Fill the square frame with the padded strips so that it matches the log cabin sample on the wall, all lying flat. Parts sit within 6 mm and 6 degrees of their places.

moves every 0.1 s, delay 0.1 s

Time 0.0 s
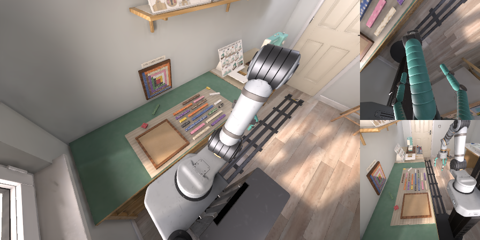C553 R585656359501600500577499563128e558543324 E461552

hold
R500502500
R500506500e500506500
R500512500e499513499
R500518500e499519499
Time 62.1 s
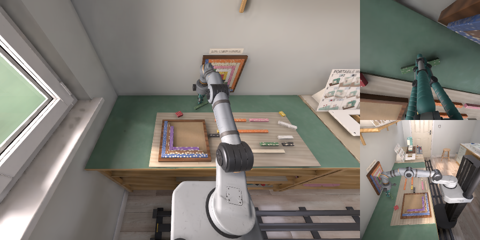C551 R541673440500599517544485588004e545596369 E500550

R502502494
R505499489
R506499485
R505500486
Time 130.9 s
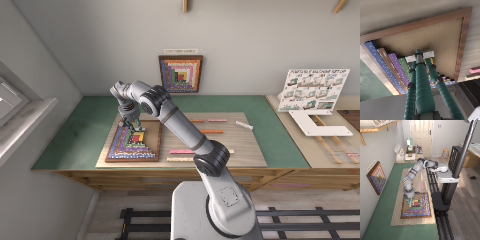C551 R433666369500600501587500550032e479576335 E500550

R496501496
R496500496
hold
hold
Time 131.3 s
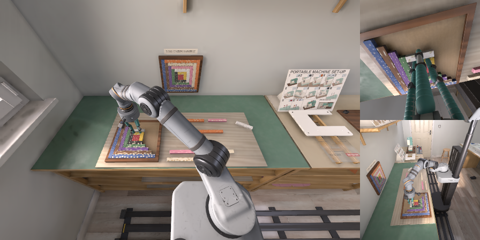C551 R432667368500600501587500550032e478577334 E500550

R499500499500500500513
hold
hold
hold
hold
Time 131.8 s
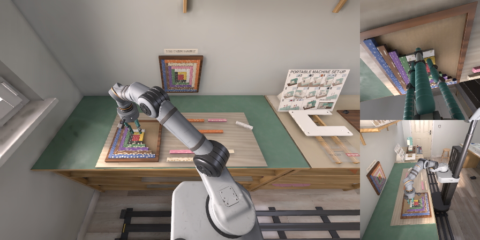C551 R431667368500600501587500550045e478577334 E500550

hold
R500497501
R501490501499500500500
R504488501499500500503
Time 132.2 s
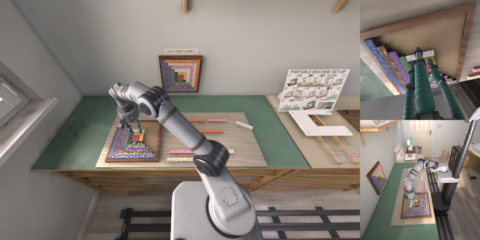C551 R431666368500600501587500550045e478576334 E500550

R511492502499501500500
R524498503500502500500e521491503
R539499505500503500500
R552498505500504500500
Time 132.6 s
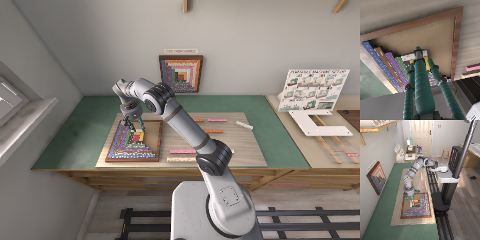C551 R439663369500600500588500548048e483573334 E500550

R559498506500505500500
R563500506499505500500
R564500506499505500500
R565500506499505499500
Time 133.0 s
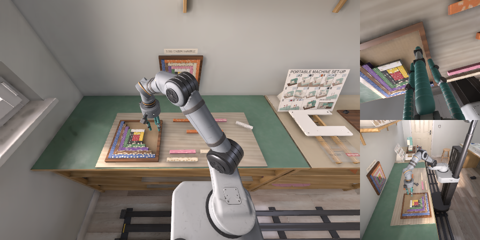C551 R464663371499600501591501542048e502564335 E500550

R564500506499505499500
R564500507499505499500
R564500507500505499500
R564500507500505499500
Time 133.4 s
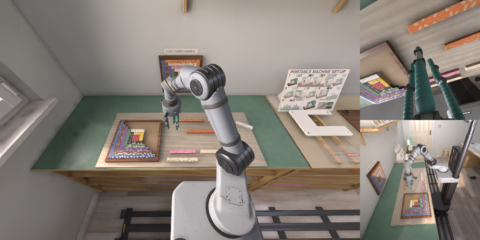C551 R492663374499600500594500535048e521557335 E500550

R563500506499505500500
R564500507499505500500
R564500507500505499500
R564500507500505499500
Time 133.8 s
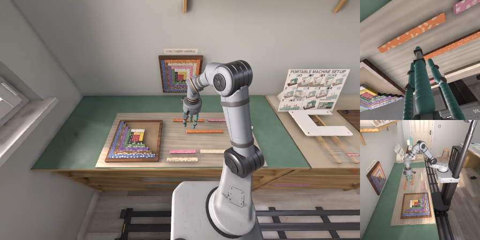C551 R520663377499600500596501528048e539553334 E500550

R563499507500505499500
R563500507500505499500
R563500507500505500500
R564500507500505500500
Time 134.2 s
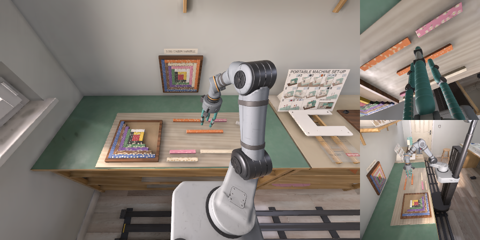C551 R548663380499600500598500521048e555552333 E500550

R563500507500505499500
R563500508500505499500
R563500508500505499500
R565501507500505499500
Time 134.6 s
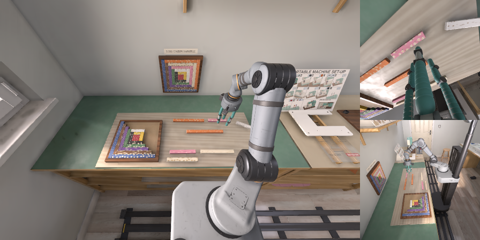C551 R576663383499600500599501514048e570555334 E500550

R564502507501504500500
R561503507501504500500
R556504507500504499500
R543505506500503499500
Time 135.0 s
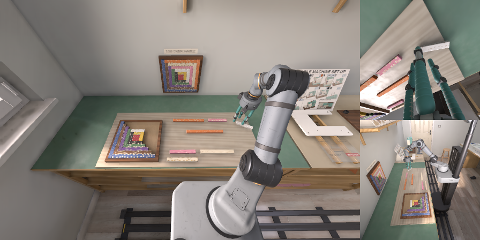C551 R603664386499600500600501507048e585560336 E500550

R529505504501503499500
R515503502
R505501501
hold
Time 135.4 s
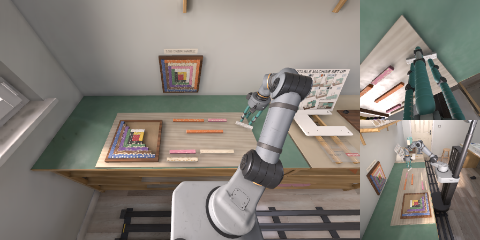C551 R614665387499600500600501504048e593565338 E500550

R500500500
hold
R498502495
R494506486e500494490
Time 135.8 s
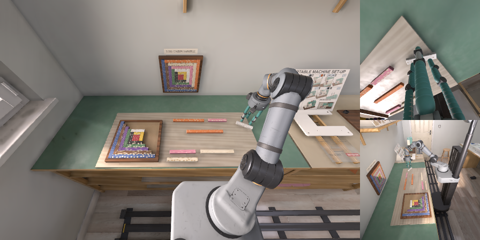C551 R614665387500600500600500504048e593565338 E500550

R492508484e500495490
R496509489
R498509496
R499508499
